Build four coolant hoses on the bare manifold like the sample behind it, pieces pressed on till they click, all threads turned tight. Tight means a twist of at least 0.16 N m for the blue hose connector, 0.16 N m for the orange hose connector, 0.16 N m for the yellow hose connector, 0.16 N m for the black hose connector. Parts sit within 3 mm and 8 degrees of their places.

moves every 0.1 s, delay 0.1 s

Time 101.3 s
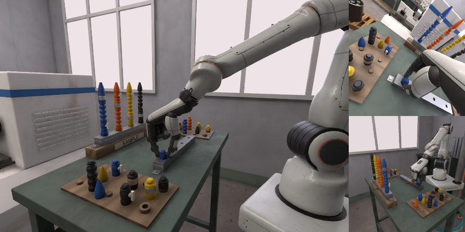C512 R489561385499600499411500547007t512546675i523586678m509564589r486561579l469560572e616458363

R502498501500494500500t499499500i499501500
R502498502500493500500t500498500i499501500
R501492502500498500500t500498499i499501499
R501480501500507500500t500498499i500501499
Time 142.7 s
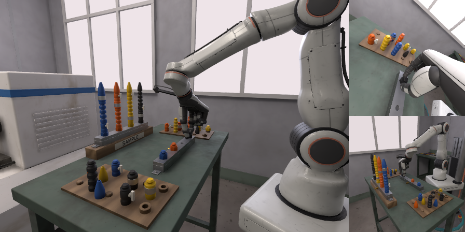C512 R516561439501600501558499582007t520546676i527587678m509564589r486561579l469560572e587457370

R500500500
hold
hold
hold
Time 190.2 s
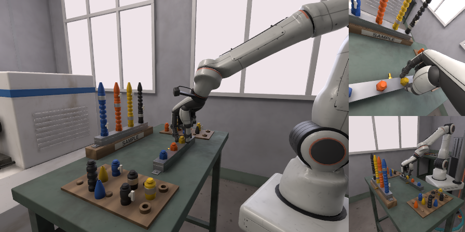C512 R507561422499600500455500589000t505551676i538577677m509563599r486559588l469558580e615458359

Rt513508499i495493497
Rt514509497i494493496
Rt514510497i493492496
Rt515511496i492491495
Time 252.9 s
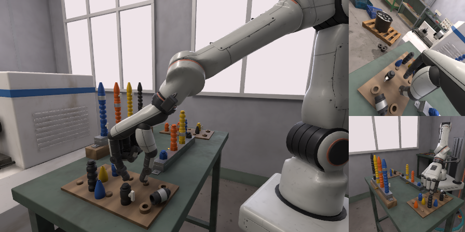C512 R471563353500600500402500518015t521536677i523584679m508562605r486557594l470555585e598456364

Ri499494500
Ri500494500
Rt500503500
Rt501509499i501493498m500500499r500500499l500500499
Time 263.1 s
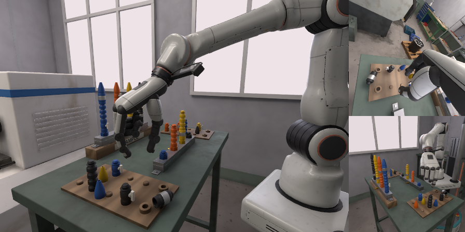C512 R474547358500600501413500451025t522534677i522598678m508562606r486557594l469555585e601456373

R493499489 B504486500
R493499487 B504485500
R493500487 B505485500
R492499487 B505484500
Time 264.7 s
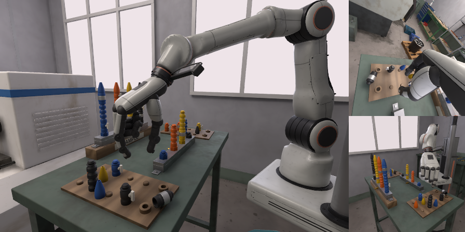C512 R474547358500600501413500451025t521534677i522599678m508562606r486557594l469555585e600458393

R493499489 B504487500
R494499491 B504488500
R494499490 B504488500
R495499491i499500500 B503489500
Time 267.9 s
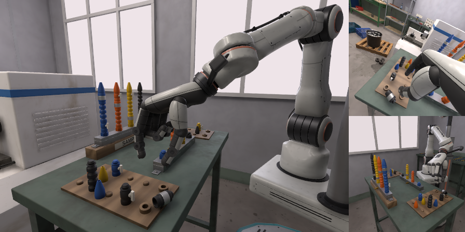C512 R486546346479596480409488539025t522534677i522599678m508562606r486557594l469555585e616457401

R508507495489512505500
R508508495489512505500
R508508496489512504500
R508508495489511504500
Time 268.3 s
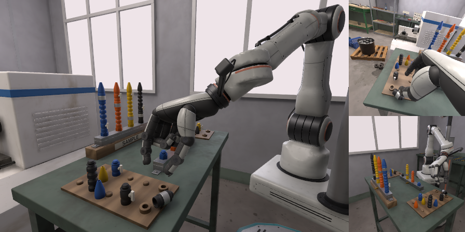C512 R489549343468589469419490557025t522534677i522599678m508562606r486557594l469555585e618457402

R508508495489511505500
R509509495489512505500
R509509495489512504500
R508508495490511504500
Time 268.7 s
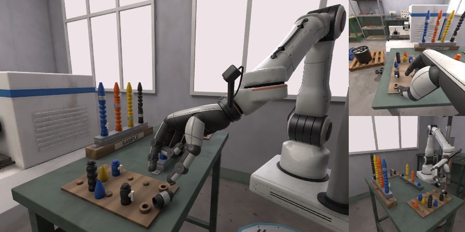C512 R492553340456581461430496572025t522534677i522599678m508562606r486557594l469555585e618457401

R505505497494507502500
hold
hold
hold
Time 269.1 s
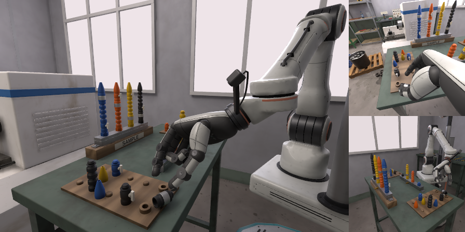C512 R494554339450577460437500578025t522534677i522599678m508562606r486557594l469555585e618457400

hold
hold
R501499501
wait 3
R500510502
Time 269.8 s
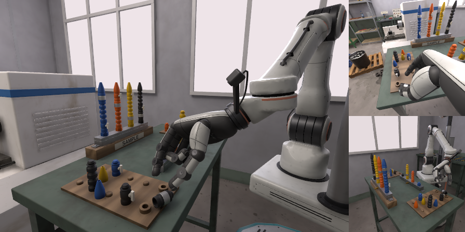C512 R494554339451577460437500577025t522534677i522599678m508562606r486557594l469555585e618457400

R500520502
R500524501
R500521501
R501516501
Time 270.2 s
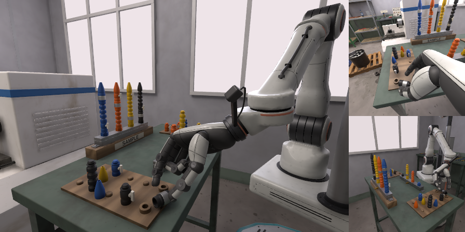C512 R493562339451577460437500577025t522534677i522599678m508562606r486557594l469555585e615458397

R501511501
R501506501
R501504501
hold
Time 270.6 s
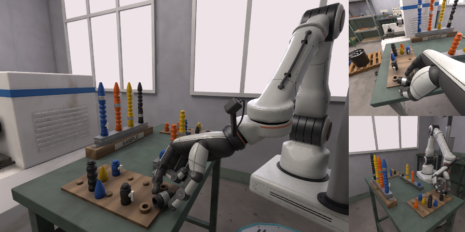C512 R493567339451577460437500577025t522534677i522599678m508562606r486557594l469555585e612458395

R500500501
Rt500504500i499496500
Rt500506500i499494500
Rt500506500i500493500
Rt500505500i500493500
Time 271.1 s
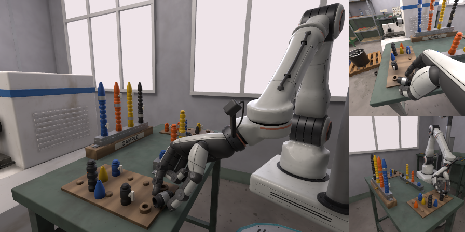C512 R493567339451577460437500577021t522537677i521596679m508562606r486557594l469555585e612458395

Rt499505500i500493500
Rt499505500i500493500
Rt500505500i501492500
Rt501503499i501495499m500500499r500500499l501500499
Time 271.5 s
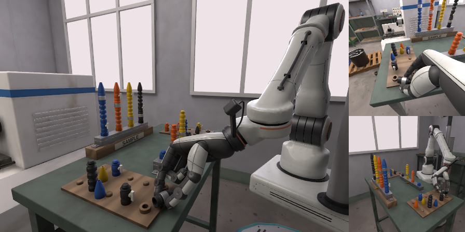C512 R493567339451577460437500577011t521543677i522589679m508562606r486557594l469555585e612458395

Rt501508497i501491496m500500496r500500497l501501497
Rt502514496i502486495m500499495r500500496l501501496
Rt502516495m500500495r500500496
Rt501516496m500500495r500500496l501501496
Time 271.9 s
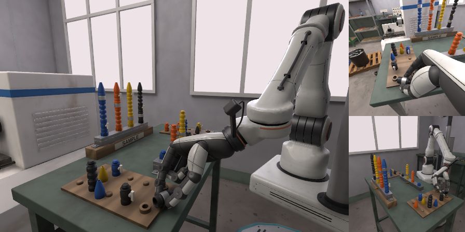C512 R493567339451577460437500577010t521543677i522586678m509562603r486557592l470556582e612458395

Rt501515496m500500496r500500496
Rm500500496r500500496l501501497
Rm500500496r500501496l500501497
hold
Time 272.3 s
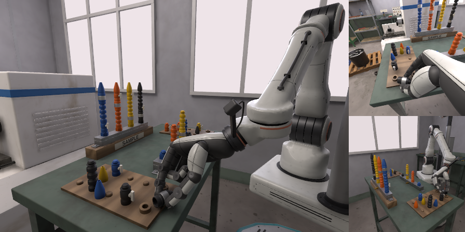C512 R493567339451577460437500577009t521544676i522586678m509562598r486557587l470557578e612458395

Rm500500496r500501496l500500497
Rm500500496r499501496l500501497
hold
Rt502514496m500501496r499502498l500501498
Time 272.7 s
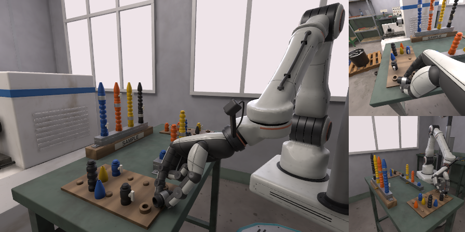C512 R493567339451577460437500577010t521544676i522586678m509563594r486558583l470558575e612458395

hold
R501498501
R501492501i502486496r500502499
R501484501500499500500
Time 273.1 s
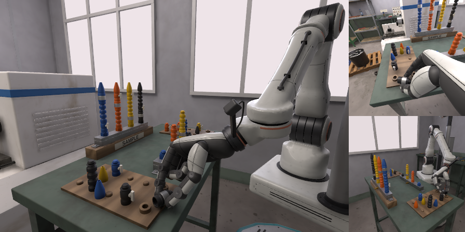C512 R493567339451577460437500577010t521544676i522587678m509564589r486560580l469559573e612458395

R500474500506496498500
R499469499512493495500
R499477501514492494500
R499489505514492495500
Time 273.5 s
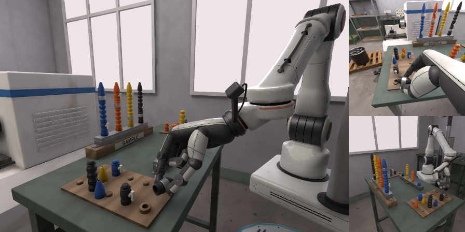C512 R493559339454580463434496575010t522544676i522587679m509564589r486561580l469559573e616457398

R500496507514492495500
R500497507513493495500
R500496507513492495500
R500497507514492495500
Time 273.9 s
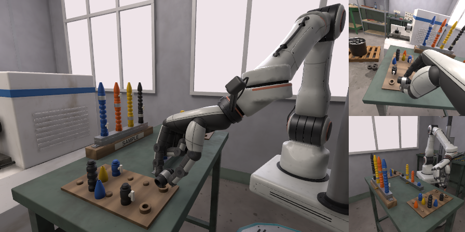C512 R494555342465591478424486563010t522544676i522587679m509564589r486561580l469559573e616457398

R500497507514492496500
R501497506513493496500
R501497506513493495500
R501497506514493495500
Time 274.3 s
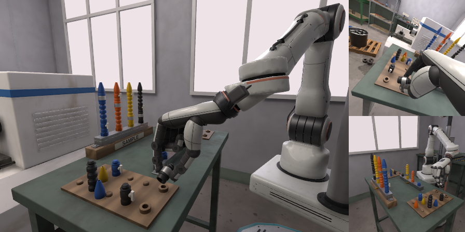C512 R494554346473596494416480550010t522544676i522587679m509564589r486561580l469559573e615458398

R501498507514493495500
R501497506513492495500
R500498506513492495500
R500498507514493495500
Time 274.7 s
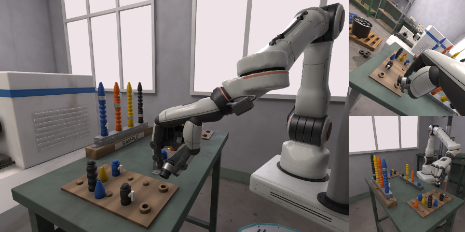C512 R494554349479597509410477537010t522544676i522587679m509564589r486561580l469559573e613458396

R501501507514493495500
R502504507514492495500
R501506507515492495500
R501507507515492494500
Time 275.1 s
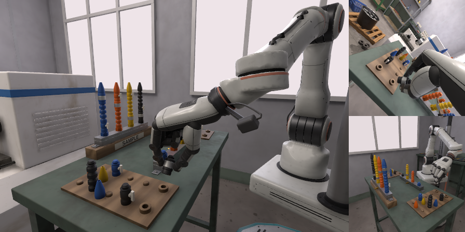C512 R495554353485594530404478520010t522544676i522587679m509564589r486561580l469559573e610459394

R502507507515492494500
R502506508514491495500
R502506508514491495500
R502507508515492494500
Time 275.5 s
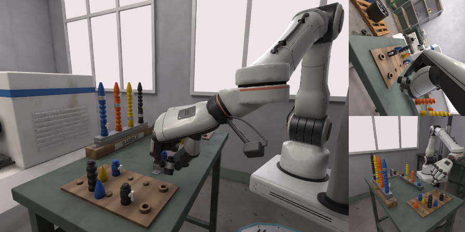C512 R495557357487586549401483503010t522544676i522587679m509564589r486561580l469559573e607460391

R502507507515492494500
R502507508515492494500
R503507509515492495500
R503507508514492495500
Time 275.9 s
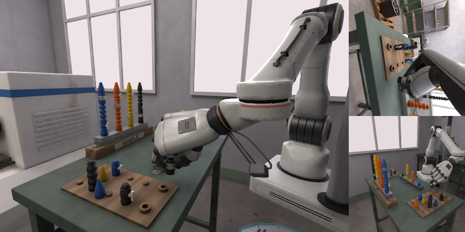C512 R496559361486574566401493487010t522544676i522587679m509564589r486561580l469559573e605461388

R502504505509495497500
hold
hold
hold
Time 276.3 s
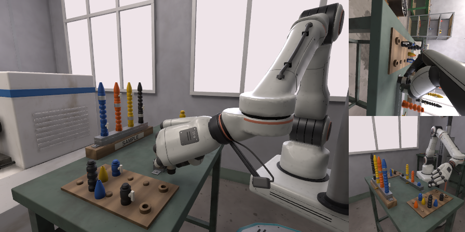C512 R496561364484564575402500479010t522544676i522587679m509564589r486561580l469559573e603462386

R500502501
R500504501501500501500
R500506501
R500506500501500501500
R500505501501500501500
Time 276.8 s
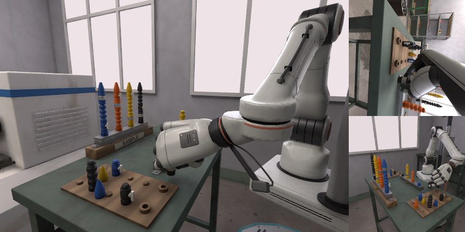C512 R496562364484564575402499479010t522544676i522587679m509564589r486561580l469559573e603463385

R501505501
R501505501
R500505501
R500504501t503514497
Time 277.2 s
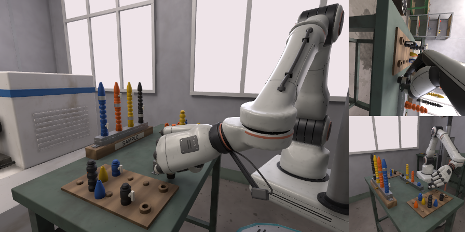C512 R496565364483563576402498480010t522544676i522587679m509564589r486561580l469559573e601463384

R501504501
R501504500
R500504500
R501499501
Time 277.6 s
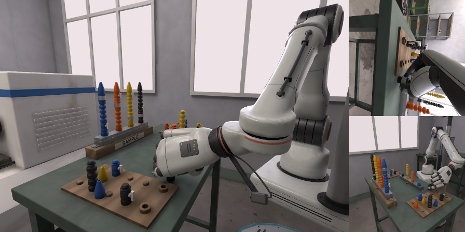C512 R496567364483563576402498480010t522544677i522587679m509564589r486561580l469559573e601464383

hold
hold
hold
hold
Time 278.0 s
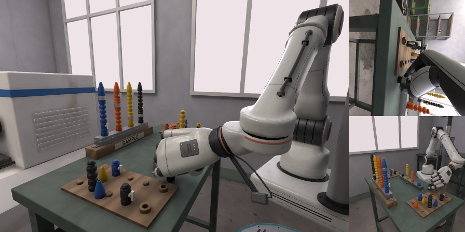C512 R496567364483563576402498480010t522544677i522587679m509564589r486561580l469559573e601464383

hold
Rt501511497i501488496
Rt500504499i500496499
Rt500499500i500501500
Rt500499500
Rt500498500i500502500
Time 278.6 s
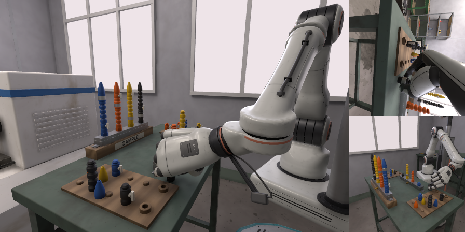C512 R496567364483563576402498480012t522543677i522588679m509564589r486561580l469559573e601464383

Rt501498500i500502500
Rt500495500i499506500m500499502r500499501l500499501
Rt500491500i500510500m500499507r500497504l500499502
Rt499494500m500499506r500496506l501497508
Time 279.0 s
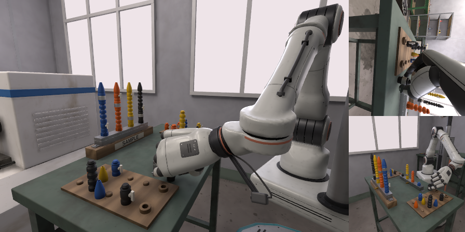C512 R496567364483563576402498480018t522539677i522593679m509563590r486560580l469559573e601464383

Rm500499510r500498509l501497506
Ri500501500m500500506r500499507l501497505
Ri499499499m500501505r500499504l501499504
R500498501m500500503r500500503
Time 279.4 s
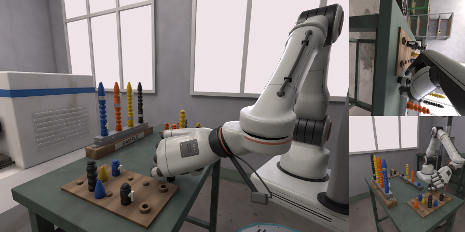C512 R496567364483563576402498480025t521534677i522600679m509562600r486557589l469555580e601464383

R500492501498500500500m500499505r500500503
R500485501495501500500m500500503l500501502
R500481502490501499500m500500503r500500502
R500480503487501498500
